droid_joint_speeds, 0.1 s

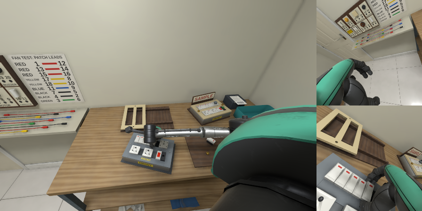R joints 31 53 -60 108 15 -87 103, 449 -277 60, 2 0 -100, 66 -75 1, 42, tips 15 16 124, 24 73 126, 6 73 125, -11 42 56, -22 42 51. L joints 50 107 -44 102 103 -56 0, 423 520 378, 0 -1 -100, -100 0 0, 55, tips 15 -12 124, 24 -81 126, 6 -82 125, -10 -40 66, -21 -39 60. Torso joints 413. Base. Head -35 37. Camera 93 -50 637, 64 -46 -61, -58 -82 1

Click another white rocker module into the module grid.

[0.00, 0.00, 0.00, 0.00, 0.00, 0.00, 0.00, 0.50, -0.001, -0.010, 0.000, 0.000, 0.000, 0.000, 0.000, 0.014, 0.000, 0.000, 0.000, 0.000, 0.000, 0.000, 0.000, 0.00, 0.00, 0.00, 0.00, 0.00, 0.00, 0.00, 0.43, 0.000, 0.000, 0.000, 0.000, 0.000, 0.000, 0.000, 0.000, 0.000, 0.000, 0.000, 0.000, 0.000, 0.000, 0.000, 0.000, 0.000, 0.000, 0.00, 0.00, 0.00]
